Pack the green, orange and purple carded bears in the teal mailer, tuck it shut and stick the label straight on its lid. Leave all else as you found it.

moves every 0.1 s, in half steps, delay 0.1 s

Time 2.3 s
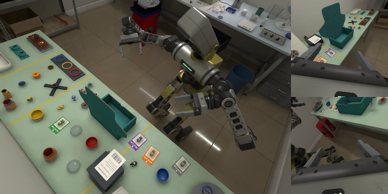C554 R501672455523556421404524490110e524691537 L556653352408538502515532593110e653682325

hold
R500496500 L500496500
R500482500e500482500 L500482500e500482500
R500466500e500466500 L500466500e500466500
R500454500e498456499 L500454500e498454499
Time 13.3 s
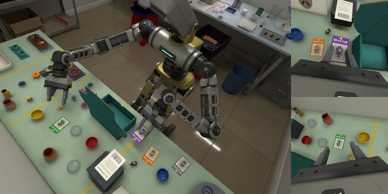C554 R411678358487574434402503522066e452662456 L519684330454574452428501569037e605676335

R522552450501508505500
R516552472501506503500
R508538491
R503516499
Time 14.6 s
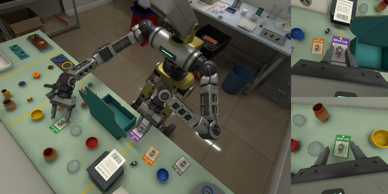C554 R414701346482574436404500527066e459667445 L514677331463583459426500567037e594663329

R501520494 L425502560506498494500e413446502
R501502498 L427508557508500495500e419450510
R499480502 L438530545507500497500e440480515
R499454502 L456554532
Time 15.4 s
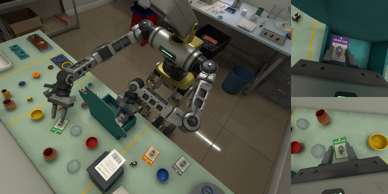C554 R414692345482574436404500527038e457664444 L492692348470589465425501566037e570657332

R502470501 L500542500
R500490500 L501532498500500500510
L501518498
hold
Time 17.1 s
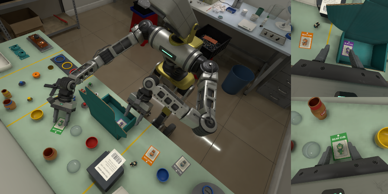C554 R414706345482574436404500527038e460668442 L508677340466584458423501564061e582647326

R500480500 L587498447490496508500
R500456500 L589498448490496506500
R499432502 L589498448490496506500
R499424502 L584504448491496507500
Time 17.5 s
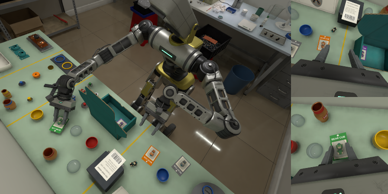C554 R414699345482574436404500527037e459667442 L527676329463579451421501561061e608647325

R500430500 L571528451491496507500
R500448500 L551552461492496505500
R499472502 L524560475
L505554487
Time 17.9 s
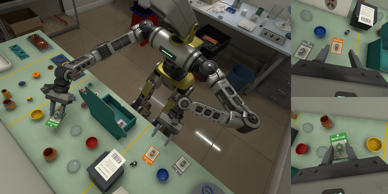C554 R414686345482574436404500527037e457661442 L541684319461574446419501559061e632645332

L499532495
L498510499
R500500500
hold
R497496501 L498504499
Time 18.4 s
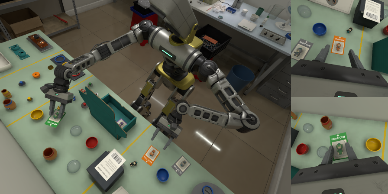C554 R414685345482574436404500527037e457661443 L541690318461574446419501559061e633647333

R479482508501502498500 L492522490
R461464523501504498500 L486542480502500501500
R467456548504506498500 L482552475e487512495
R486458571504508498500 L483554478
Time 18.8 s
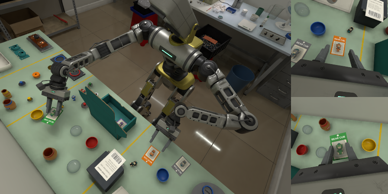C554 R410681347482575436404501528037e455658443 L539695316461574446419500559061e631649333

R519474586504510498500e478530576 L483546481
R549492590507508497500 L489536484500500500473
R565500587507508497500 L493518491
R567502586505508496500 L499502497
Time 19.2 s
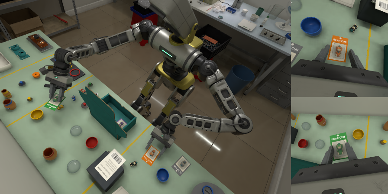C554 R413675365478577440406501535037e451662458 L535705312461575446419500559060e628652332

R567502586505506496500 L500478500
R568502585505506496500 L502452501
R573504581505508496500 L503428502
R578502572507510497500 L506418506
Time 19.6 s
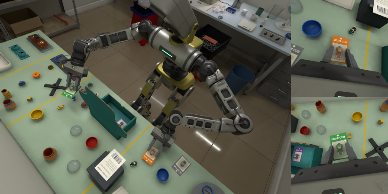C554 R427675384477579444408501540037e450666477 L535700311460574446419500559038e628651331

R586502535508514495500 L505426508
R593504492509516493500 L504444505
R588502454510516494500 L502470501
R580500431510516494500e501490389
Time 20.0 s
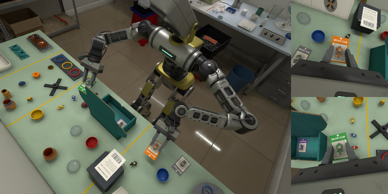C554 R446676392474583450413502549037e451668480 L536685313461574446419500559038e629646331

R574502423508516495500e500464391
R569504422508516495500e501448401
R565518429508514495500e510454413
R556536438505512496500e521482429
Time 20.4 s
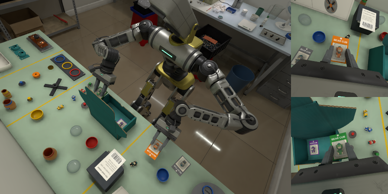C554 R462676376471587460420501560037e451661456 L536684313461574446419500559038e629646331

R532564461e520516466
R512582484501502498500
R502580497
R500568500
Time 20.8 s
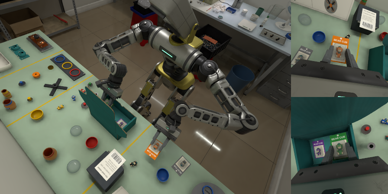C554 R470689366470589465424500565037e455662447 L536684313461574446419500559038e629646331

R498552499
R498538499499500502510
R499520502
R499506502500500500500
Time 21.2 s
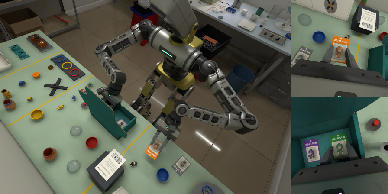C554 R470701366470588464424500565047e456668450 L536684313461574446419500559038e629646331

hold
hold
R504472500 L479498516501500498500
R506442501 L456494535504502498500e443508478
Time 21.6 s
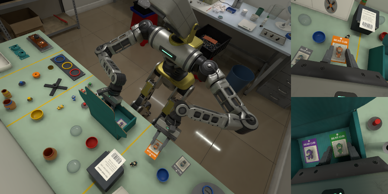C554 R470702366470588464424500565047e456668450 L536684313461575446419500559038e629646331

R504420500 L437492551505502496500
R506408501501498498485 L425490560508502495500
R499410506504484500500 L419490566508504495500
R486422512508468502500 L419490566506506494500
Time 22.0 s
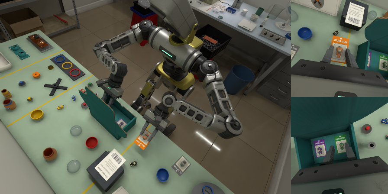C554 R471683367471589464422500563032e455661446 L521682325462578450420500560038e612649326

R475440518511460502500 L419492566506504494500
R472458520512454500500 L419490566508504495500e391494507
R471468522512452500500 L419490566508504495500
R468470523512452500500 L419490566508504495500
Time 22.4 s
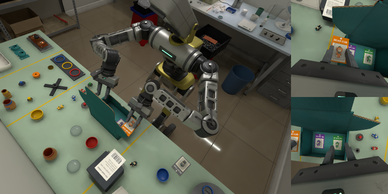C554 R466671371482591464406495535032e451653450 L504680339464582456422500563038e586650326

R469468521512450500500 L419492566508504495500
R471470522512450503500 L421496562507504497500
R471470522512452503500e491466515 L433520554507504497500
R468472518512452500500e492460514 L449548539504504498500
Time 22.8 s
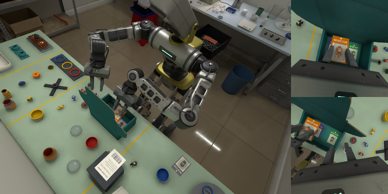C554 R459664376494594468400493498032e448647455 L486679353466586461424500565038e564648333

R468476511512452500500e495458504 L470572519
R468478507512452503500e498458499 L490582506
R469482498512450503500e505460484 L498572499502500501500e508526502
R468486488511450502500e510458471 L501556498e507524504
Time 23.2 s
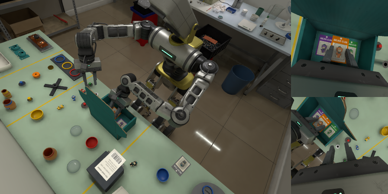C554 R452659378504597476408494461032e447638456 L481695357467587462425500566038e558655338

R465494472511452502500e518464455 L501544498
R465500461511454502500 L500534500500500500510
R473504463511462502500 L500518500
R479504473508472502500
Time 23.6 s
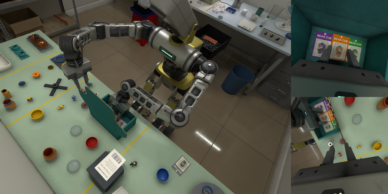C554 R445658372511599488427499431032e451630447 L481703357467587463425500566048e559660339

R488500486503484502500
hold
L500500500
hold
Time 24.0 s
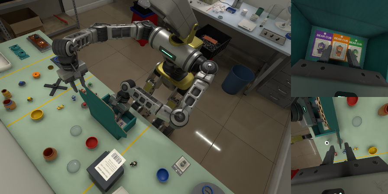C554 R443658369511599491435501424032e455628439 L481704357467587462425500566048e559660339

L500496500
L502472501
L503442502
L502418504
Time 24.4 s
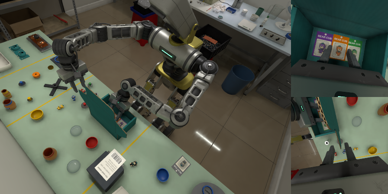C554 R443658369511599491434500425032e455628439 L481699357467587462425500566048e559659339

L503406502501502498484
L513406494500514496500
L525416482500526493500
L532436470501538491500
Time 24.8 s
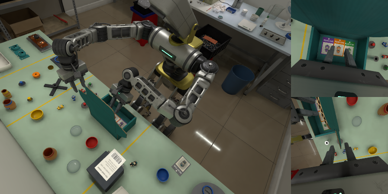C554 R442658369511599491434500425032e455628440 L483679357466587465430501571032e558650336

L538458464501546487500
L541468459501548487500
L540468461501550487500
L542470460501550487500
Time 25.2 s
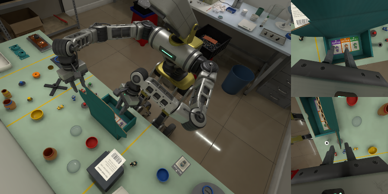C554 R443658369511599491434500425032e455628440 L491670348464591478458506591032e570643330

L542470460501550487500
L542470460501550487500
L540470461499550486500
L533472459499550486500
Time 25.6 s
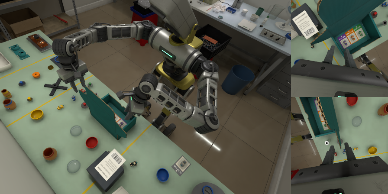C554 R443658369511599491434500425032e455628440 L501663340468594492496507600032e581640326

L524476459501550487500
L513484459501550487500
L499488458499550486500e481472505
L481496458499550486500e462462510
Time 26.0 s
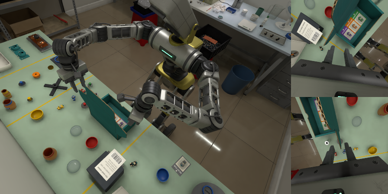C554 R443658369511599491434500425032e455628440 L505658330477597503534505594032e583637325

L467500457499548486500
L468504464499540490500e445476518
L476502474500528493500e462474517
L488500486499516497500e480480509
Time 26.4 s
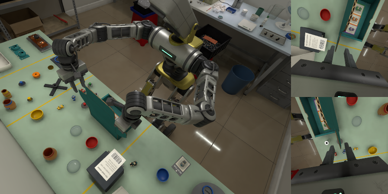C554 R442658369511599491434500425032e454628440 L499658322488599509563500578032e573630328

Le496494502
hold
hold
R501522498 L497520501
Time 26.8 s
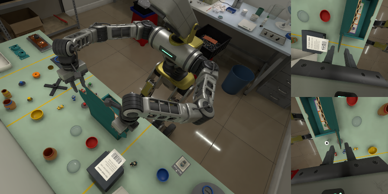C554 R443658369511599491434500425032e454628440 L498658321489599510566500575032e571627330

R505542496 L496542502498498499500
R505550496 L495550504
R505542496 L495542504500498500500
R504524498 L496524502
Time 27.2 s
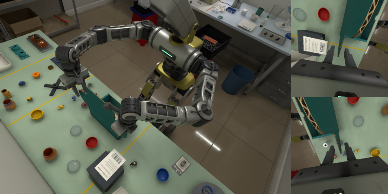C554 R443666368511599491434500424032e454632440 L497666322490599509565500576032e571631329

R500508500 L499508502
hold
R500500500497500501468 L500500500500500500469
hold
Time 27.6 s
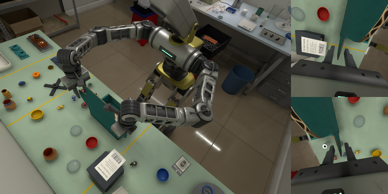C554 R444668368511599491434500425032e453634441 L497668322489599509565500576032e571633329

R500500500500500500500
hold
R500498500500502500500 L500500500500498500500
R503498502500510500500 L502500504500490500500
